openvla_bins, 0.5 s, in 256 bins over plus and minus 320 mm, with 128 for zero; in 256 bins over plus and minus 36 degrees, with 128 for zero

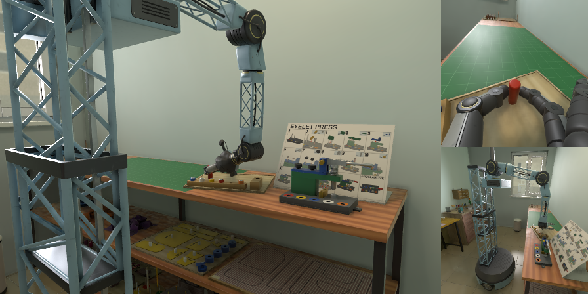R -42 110 1438, -59 34 73, 74 -14 66, 15, tips 0 -22 176, 30 121 161, 0 17 178, -30 121 160. Base. Camera 332, -1 -99 -12

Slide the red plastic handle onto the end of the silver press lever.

130 118 125 120 137 126 0 128 134 125 128 123 132 128 121 122 128 123 132 128 128 128
